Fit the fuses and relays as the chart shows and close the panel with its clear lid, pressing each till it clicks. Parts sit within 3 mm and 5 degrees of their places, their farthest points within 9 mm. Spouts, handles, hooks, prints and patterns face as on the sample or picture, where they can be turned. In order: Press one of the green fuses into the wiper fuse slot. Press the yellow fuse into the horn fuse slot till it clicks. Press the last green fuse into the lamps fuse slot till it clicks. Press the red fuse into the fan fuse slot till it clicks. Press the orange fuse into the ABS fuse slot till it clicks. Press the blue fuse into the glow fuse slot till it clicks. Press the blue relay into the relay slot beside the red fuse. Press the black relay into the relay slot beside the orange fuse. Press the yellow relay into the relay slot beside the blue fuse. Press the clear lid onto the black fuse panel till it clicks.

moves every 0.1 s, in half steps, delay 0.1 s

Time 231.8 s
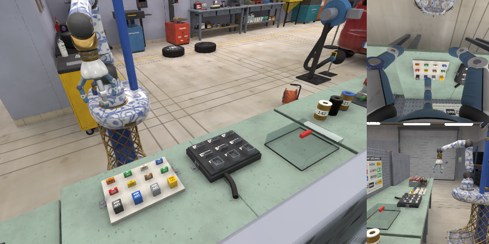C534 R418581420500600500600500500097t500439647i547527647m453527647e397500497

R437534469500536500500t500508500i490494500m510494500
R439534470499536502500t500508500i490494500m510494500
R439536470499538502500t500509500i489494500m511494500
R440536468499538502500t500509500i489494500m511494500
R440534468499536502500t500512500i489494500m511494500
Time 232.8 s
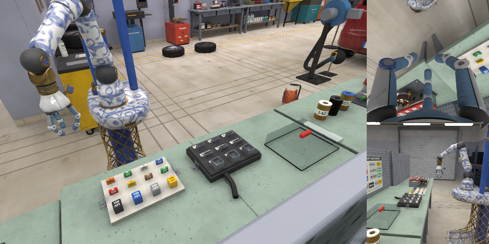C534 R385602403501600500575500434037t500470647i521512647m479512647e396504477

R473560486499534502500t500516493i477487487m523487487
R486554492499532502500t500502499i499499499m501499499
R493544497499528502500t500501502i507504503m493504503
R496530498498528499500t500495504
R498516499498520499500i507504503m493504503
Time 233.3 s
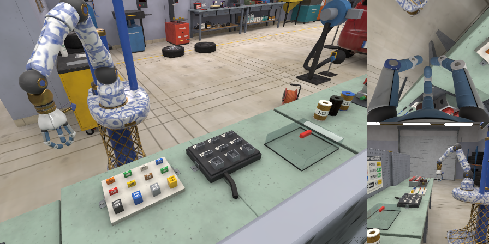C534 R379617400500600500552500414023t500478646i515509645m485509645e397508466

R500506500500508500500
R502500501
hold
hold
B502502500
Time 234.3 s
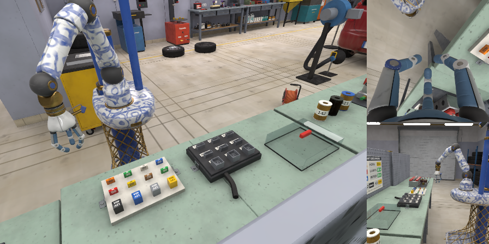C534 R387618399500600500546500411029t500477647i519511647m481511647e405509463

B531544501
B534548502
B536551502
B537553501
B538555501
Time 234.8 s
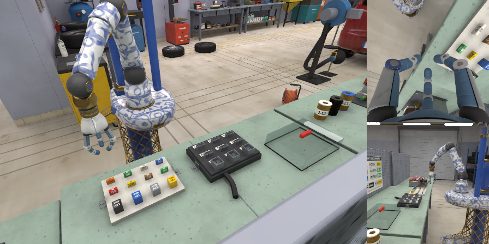C534 R418618395500600500547500412029t500477647i519511647m481511647e435509459

B537554501
B536552501
B534548501
B531544502
B528539501
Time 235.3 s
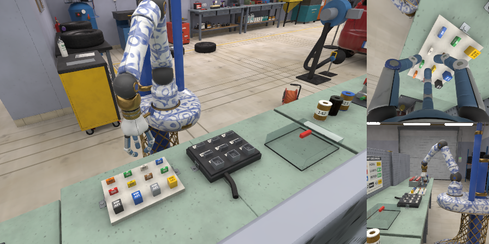C534 R455618390500600500547500412029t500477647i519511647m481511647e471509455

B523532501
B518526501
B513518501
B507510500
hold
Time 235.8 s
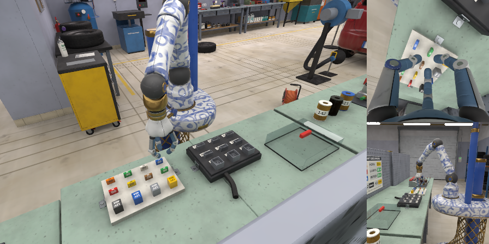C534 R476618388500600500547500412029t500477647i519511647m481511647e492509452

hold
hold
hold
R500514496
R500532491
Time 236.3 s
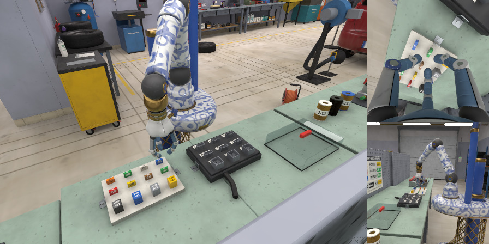C534 R476618388500600500547500412029t500477647i519511647m481511647e493509452

R500550485
R501558483
R499554487
R501544492
R501532498
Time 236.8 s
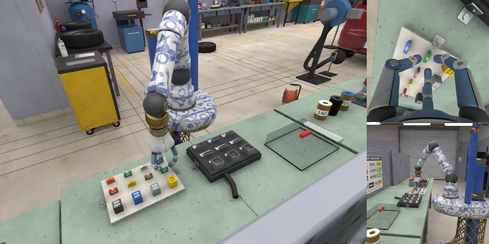C534 R476632384500600501547500412029t500477647i519511647m481511647e493514443

R500524500
R500514500
hold
hold
hold
Rt500503501i498498501m503499501
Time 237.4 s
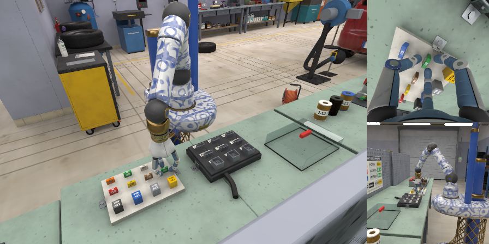C534 R476637384500600500547500412029t500477647i519511647m481511647e493517439

hold
Rt500503501
Rt500505499i497499500m503498500
Rt500506499i496499500m503498500
Rt500506499i496498500m503498500
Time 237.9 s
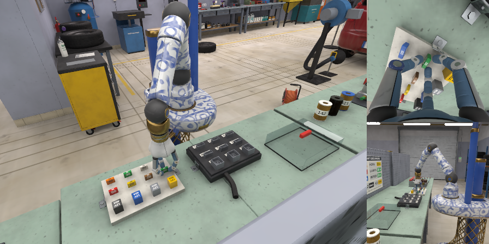C534 R476637384500600500547500412022t500482648i517509648m484510648e493517439

Ri496498499m504497499
Ri497498499
Rt500502499i496497498m503497498
Rt500503498i495496498m504497498
Rt500505498m505496498
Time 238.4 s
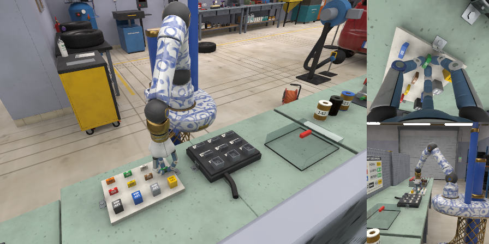C534 R476637384500600500547500412014t500485647i513508647m487508647e493517439

Rt500505497i496496498m504496498
R500496500t500504498i499498499m501497499
R500482500i500498499
R500464500t500503499i501498500m500498500
R507440505m500498500
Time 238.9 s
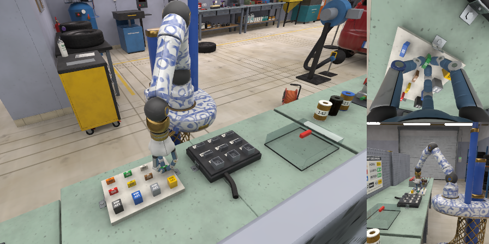C534 R476634384500600500547500412012t500485647i511507646m489507646e493516440

R519424513m499498500
R543432527
R565450542
R580474551
R586492553
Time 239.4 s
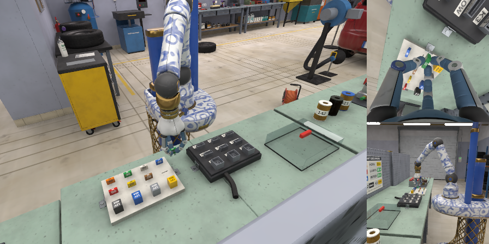C534 R487618391500600500547500412012t500485647i512507647m488507647e495508455

R588498554
R585500555
R585500555
R586500553
R586500553
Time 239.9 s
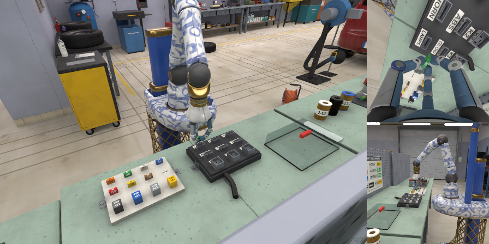C534 R509617405500600500547500412012t500485647i512507647m488507647e499503468

R588500554
R586500553502500501500
R585500555
R580502551
R572506545
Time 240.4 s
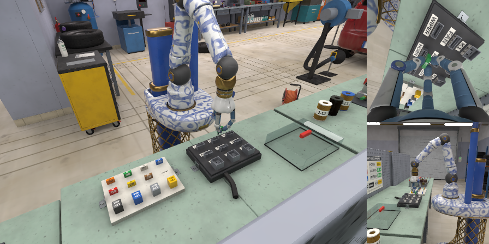C534 R534617420499600500547501412012t500485647i512507647m488507647e503502474

R552512531
R531516518
R512510507
hold
R500500500
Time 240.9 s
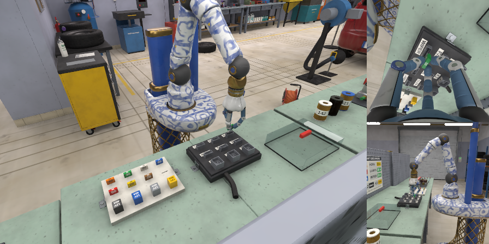C534 R546620428499600501547501412012t500485647i512507647m488507647e507503473

hold
R500502500
R501510503503500499500
R501516503504500500500
R502516501504500502500
R502514501
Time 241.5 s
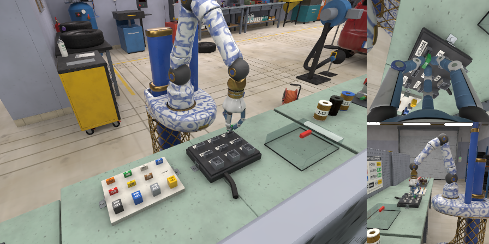C534 R546622428500600502547502412012t500485647i512507647m488507647e508503472

R500512500
R500510500
hold
hold
hold
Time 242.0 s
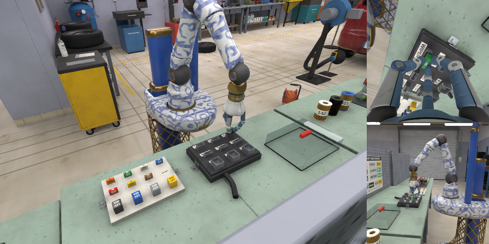C534 R546625428499600503547503412012t500485647i512507647m488507647e510504470

R499502502t500501500i499500500m505497500
hold
hold
R500502500i500499500m506496499
Rt500508497i493495496m509494495
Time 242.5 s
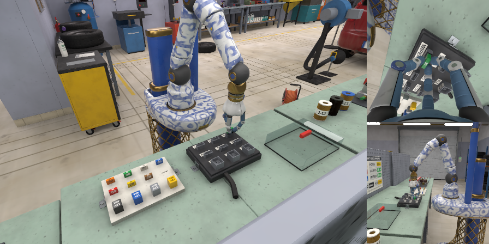C534 R546625429499600503547503412011t500484647i511507647m490507648e510504470

R500502500t500520489i478486484m523485482
R500508500t500530480i467480470m533479467
R500512500t500533476i467480467m533477463
R500518500t500532477m532478465
R500522500t500531478m533478464
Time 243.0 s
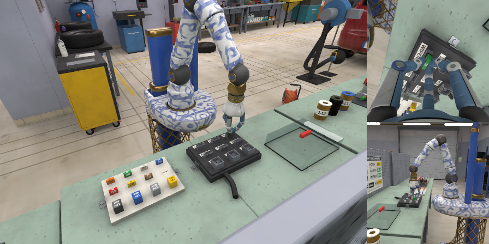C534 R546627429499600503547503412003t500487646i506506644m496506645e511505469

R500524500t500530479
R500524500
R500522500m532478465
hold
Rm532478466
hold
R502520501t500524485i475484478m526482476
R502512501t500509496i490494494m510493494
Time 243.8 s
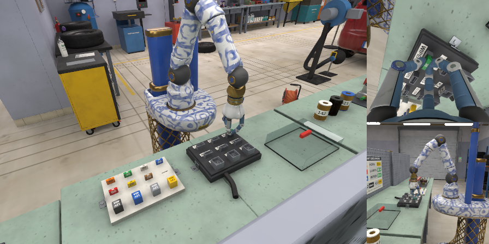C534 R546629429499600503547503412002t500488645i506506644m497506644e512505468

R502504501t500499500i500500501m500500501
R500502500t500499500i501501500m499501500
Rt500499499i501501499m499501499
Rt500499499i501501499m498501499
R500498500t500495499i505502500m493503500
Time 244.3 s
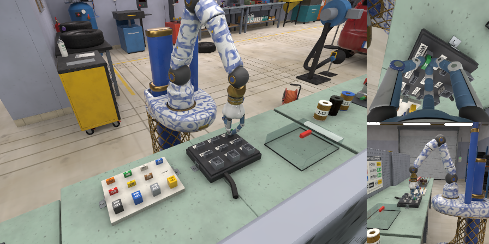C534 R546629429499600503547503412007t500485646i508507645m495507645e512505468

R500482500496498498500t500491501i508504502m486506502
R502466496495498496500t500491501i509503502m485505502
R506474485497500497500t500497501i507503502m491503502
R513492475i505501501
R511508481
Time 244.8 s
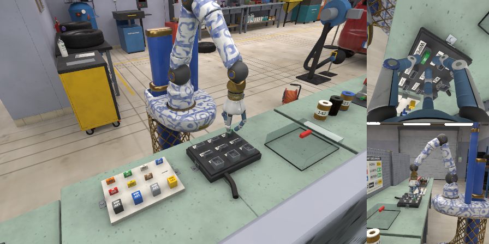C534 R547624427501600501548500412029t500475646i517510646m481512646e509504471

R503516493
R500522500
R501534498t500500501m500499500
R502534496
R503530493496500498500t500497504
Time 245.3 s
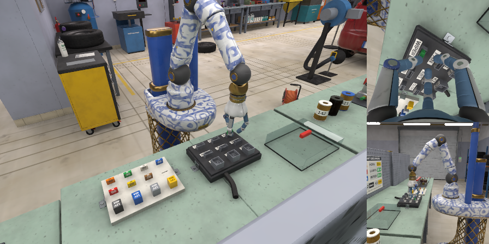C534 R548625426500600502548502412028t500480643i519511646m480512647e511505468

R503530493t500496505
Rt500495506
R503528493
R503514493t500493507
R503498493
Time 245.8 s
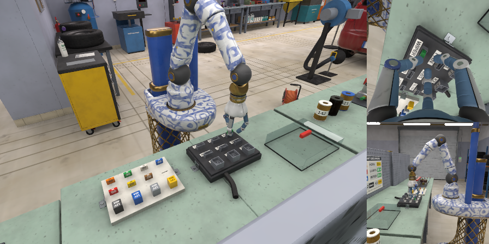C534 R548625426500600503548502412027t500480645i519511646m480511647e511505468

R497486492t500494505
R484476491
R457470479t500501499
R429476462t500503497
R416488452t500504496
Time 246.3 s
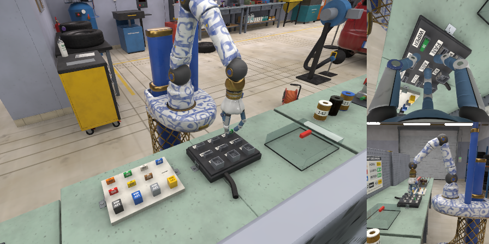C534 R542619421501600501548500412031t500474650i519511646m480511647e507504471

R409496449
R409500449t500501499
R409502449
R409502449
R410500447
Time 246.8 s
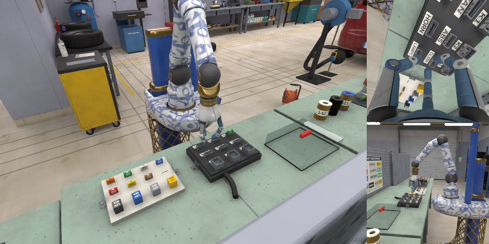C534 R516619407501600501548500412029t500477647i519511646m480511647e501503468

R408500446
R409500449
R407500448
R407500448
R409502449
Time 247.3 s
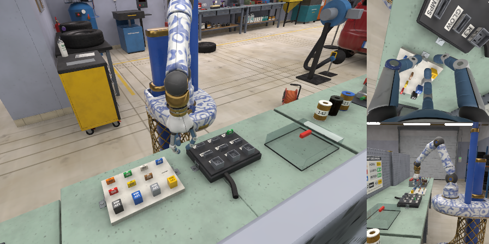C534 R490618392501600501548500412029t500477647i519511646m480511647e496506458

R407502448
R409500449
R409500449e476530450
R408504446
R411510448
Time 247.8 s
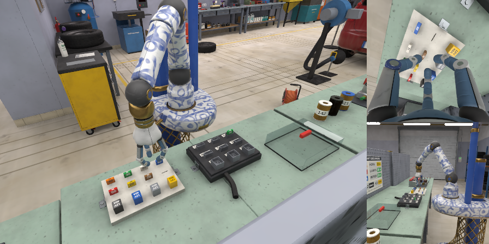C534 R467619379501600501548500412029t500477647i519511646m480511647e489513444

R421528456
R438546466
R465548480
R486540492
R498522499
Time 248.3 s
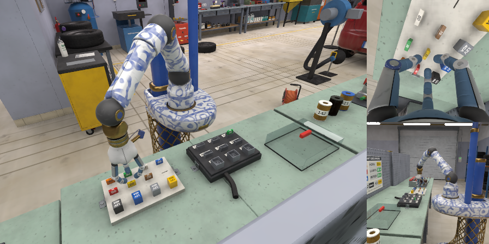C534 R448628368501600501548500412029t500477647i519511646m480511647e480525431

hold
hold
hold
R502516501499502502500
R502530501
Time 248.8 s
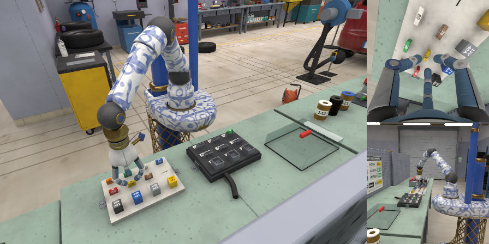C534 R448630368500600500548500412029t500477647i519511646m480511647e480526430

R502530501
R500524500
R500514500
hold
hold
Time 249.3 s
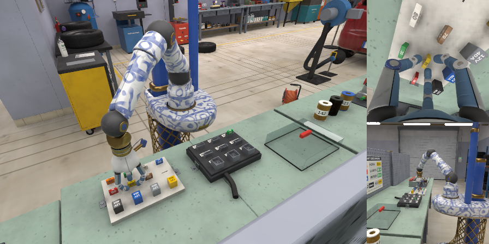C534 R448637368500600500547500412029t500477647i519511646m480511647e479528428

hold
Rt500503501i497499501m503499501
hold
Rt500503501
Rt500505500i498498501m503498500
Rt500506499i497498500m504498499
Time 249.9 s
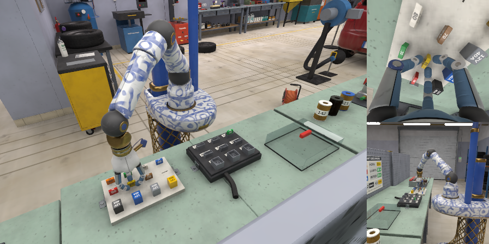C534 R448637368500600500547500412024t500480648i517510647m483510648e479528428

Ri497498500m504498499
Rt500503499i496498499m504497499
hold
Rt500503499i495497498
Rt500504499m503497499
